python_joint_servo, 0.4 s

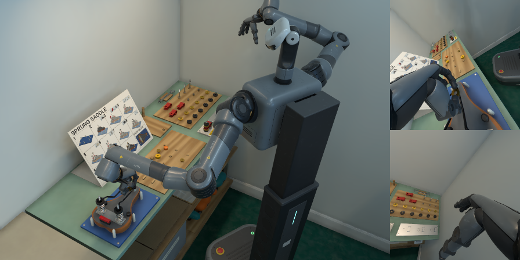R joints 61 87 -32 123 80 -85 53, 551 -253 501, 0 0 -100, 100 0 0, 96, tips 17 -13 122, 29 106 123, 6 107 125, -18 107 121. L joints -46 53 42 99 104 -83 -83, 224 585 146, 0 0 -100, -61 79 0, 6, tips 17 -30 107, 25 -60 109, 6 -44 68, -13 -41 60. Torso joints 758. Base. Camera -789 953 1287, 65 -44 -62, -54 -84 3
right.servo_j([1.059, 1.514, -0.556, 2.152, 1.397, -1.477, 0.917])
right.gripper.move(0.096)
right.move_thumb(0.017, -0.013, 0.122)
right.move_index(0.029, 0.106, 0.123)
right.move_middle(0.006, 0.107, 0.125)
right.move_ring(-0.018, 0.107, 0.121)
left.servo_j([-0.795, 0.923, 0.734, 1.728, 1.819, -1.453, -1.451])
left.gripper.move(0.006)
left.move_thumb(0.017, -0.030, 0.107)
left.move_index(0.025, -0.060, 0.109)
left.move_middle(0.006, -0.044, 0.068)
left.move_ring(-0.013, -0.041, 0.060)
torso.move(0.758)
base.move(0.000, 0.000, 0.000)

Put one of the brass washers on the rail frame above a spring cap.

left.servo_j([-0.742, 1.023, 0.780, 1.437, 1.858, -1.668, -1.718])
left.gripper.move(0.000)
left.move_thumb(0.017, -0.032, 0.106)
left.move_index(0.025, -0.057, 0.107)
